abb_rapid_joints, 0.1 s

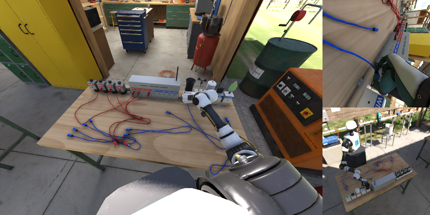R joints 8 38 98 46 -55 -74, 535 -434 53, 55 -44 -71, 50 86 -14, 2, tips 18 34 106, 19 57 109, 7 45 62, -10 43 55, -22 42 50. Torso joints 395. Base. Head -22 48. Camera 70 -35 635, 61 -25 -75, -37 -93 0
MoveAbsJ [8.3,38.4,98.5,46.0,-55.2,-74.2], vmax, fine, tool0;
g_MoveTo 2.1;
Set_thumb [17.6,34.1,106.1];
Set_index [19.5,57.5,108.5];
Set_middle [6.6,45.0,61.8];
Set_ring [-10.0,43.0,55.1];
Set_little [-21.9,41.7,50.3];
Set_torso [394.9];
Set_base [0.0,0.0,0.0];
Set_head [-21.9,48.0];

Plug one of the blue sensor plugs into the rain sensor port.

MoveAbsJ [13.0,34.3,97.0,38.9,-65.6,-75.3], vmax, fine, tool0;
g_MoveTo 0.0;
Set_thumb [18.9,41.8,102.7];
Set_index [20.3,49.4,104.2];
Set_middle [6.6,45.1,61.7];
Set_ring [-10.2,43.6,55.1];
Set_little [-21.1,40.9,51.0];
Set_base [0.0,0.1,0.0];
